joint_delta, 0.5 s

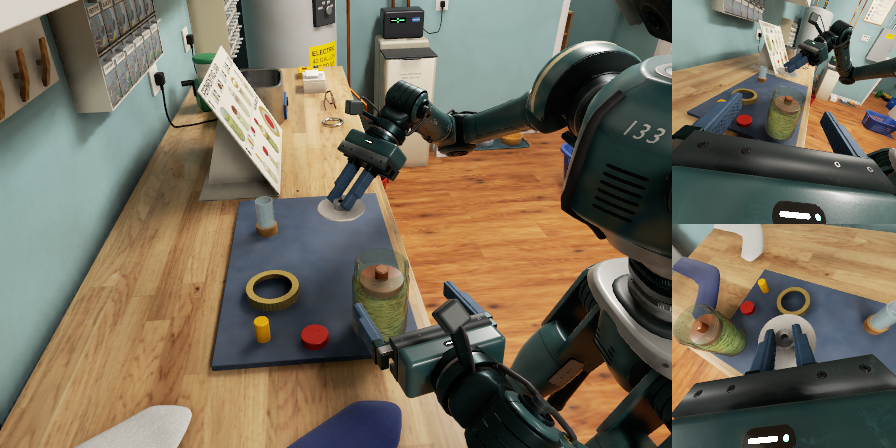R joints 38 48 -29 128 -122 74 16, 477 -144 155, 59 48 -64, 63 -78 0, 23. L joints 8 23 10 119 -79 79 -49, 412 150 171, 27 -96 -9, -96 -27 1, 110. Torso joints 431. Base. Camera 510 609 578, -3 -85 -53, -100 5 -2

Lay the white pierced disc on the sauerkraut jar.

R608339402507457596557496 L501501500501500500502500 T499 B500500500
